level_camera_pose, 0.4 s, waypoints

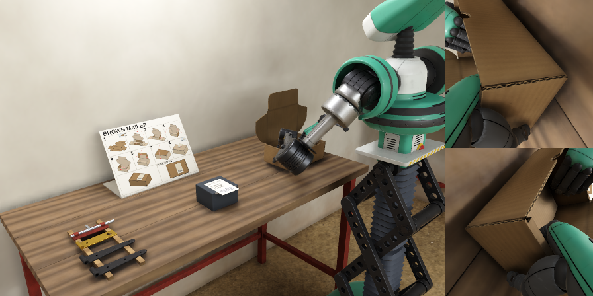R 408 678 1817, -23 89 38, -74 10 -67, 5, tips 16 38 124, 21 58 124, 4 58 125, -12 57 121, -27 56 109. L 229 670 1658, -54 73 41, -70 -12 -70, 5, tips 15 -36 123, 20 -57 124, 4 -56 124, -13 -55 122, -27 -56 109. Base. Camera 1559, -1 34 94, 100 3 0
R602670704477589538426510433005t500500500i500500500m500500500r500500500l500500500 L557667665446573541430488430005t500500500i500500500m500500500r500500500l500500500 B500500500

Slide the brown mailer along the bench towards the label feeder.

R602670704478589539426511433000t500515494i500493498m500496499r500498499l499501500 L557668664446573541430488430000t501486495i500506498m500503499r500503499 B489576470
